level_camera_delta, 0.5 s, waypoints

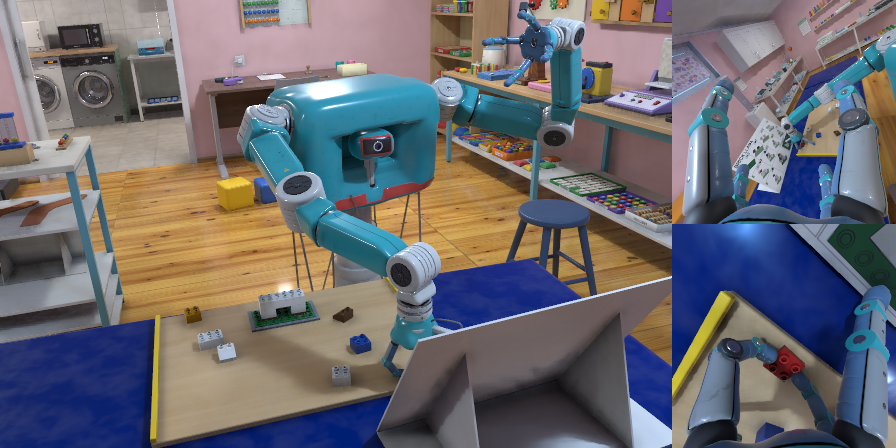R 107 642 862, 1 100 1, -99 2 -17, 26, tips 0 -19 113, 94 0 111, 0 21 112, -97 0 108. L 379 140 1301, -74 7 -66, -66 -21 72, 126, tips 0 73 123, 73 0 123, 0 -73 123, -73 0 123. Base. Camera 658, -2 37 93, 100 6 0

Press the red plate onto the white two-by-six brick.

R499501500500501500485t500505496i499500501m500490496r507500505 L500500500 B500500500
